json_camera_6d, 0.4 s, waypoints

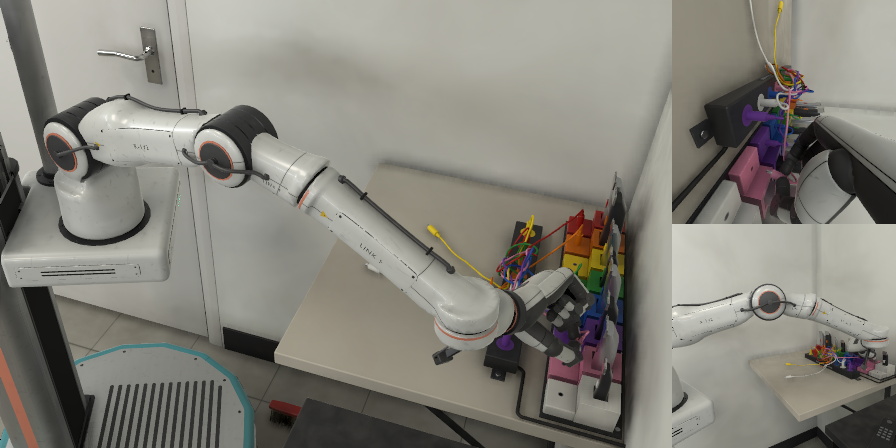R 400 195 1149, 78 57 25, 24 -64 73, 0, tips 25 52 155, 26 78 157, 9 64 89, -14 61 79, -31 60 72. Base. Camera 919, 2 -79 -61
{"arm": {"position": [0.400, 0.195, 1.149], "rotation": [-0.574, 0.514, 0.638, 0.237, -0.641, 0.730], "gripper": 0.000, "thumb": [0.025, 0.052, 0.155], "index": [0.026, 0.078, 0.157], "middle": [0.009, 0.064, 0.089], "ring": [-0.014, 0.061, 0.079], "little": [-0.031, 0.060, 0.072]}, "base": [0.000, 0.000, 0.000]}

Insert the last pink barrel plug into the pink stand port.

{"arm": {"position": [0.401, 0.211, 1.159], "rotation": [-0.574, 0.512, 0.640, 0.238, -0.643, 0.728], "gripper": 0.000, "thumb": [0.027, 0.067, 0.147], "index": [0.029, 0.064, 0.149], "middle": [0.009, 0.064, 0.089], "ring": [-0.014, 0.062, 0.079], "little": [-0.031, 0.060, 0.072]}, "base": [0.000, 0.000, 0.000]}
